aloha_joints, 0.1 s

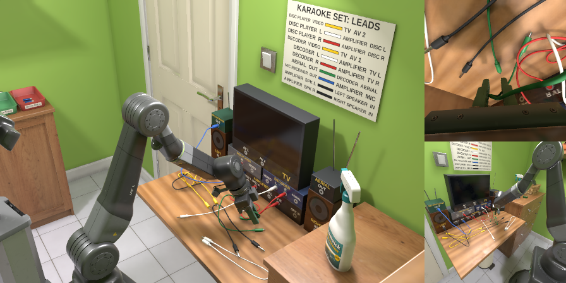R joints 11 36 96 -34 34 73, 566 -222 868, 24 -37 -90, 84 54 0, 21. Torso joints 365. Base. Camera -393 -850 1822, 66 57 -49, 65 -76 -1
[0.186, 0.630, 1.680, -0.598, 0.595, 1.272, 0.19, 0.365, 0.000, 0.000, 0.000]

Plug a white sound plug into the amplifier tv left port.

[0.187, 0.629, 1.680, -0.597, 0.595, 1.269, 0.10, 0.365, 0.000, 0.000, 0.000]
